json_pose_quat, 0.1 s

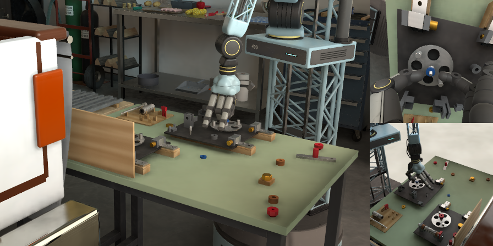R 515 149 59, 0 0 -100, 88 47 0, 32, tips 0 -29 158, 30 122 160, 0 26 160, -30 122 159. Base. Camera 1804 1549 674, -59 -75 -32, -79 61 2
{"arm": {"position": [0.515, 0.149, 0.059], "rotation": [0.000, 0.516, 0.857, 0.001], "gripper": 0.032, "thumb": [0.000, -0.029, 0.158], "index": [0.030, 0.122, 0.160], "middle": [0.000, 0.026, 0.160], "ring": [-0.030, 0.122, 0.159]}, "base": [0.000, 0.000, 0.000]}

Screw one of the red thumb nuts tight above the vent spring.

{"arm": {"position": [0.515, 0.149, 0.069], "gripper": 0.031, "index": [0.030, 0.125, 0.157], "ring": [-0.030, 0.126, 0.155]}}
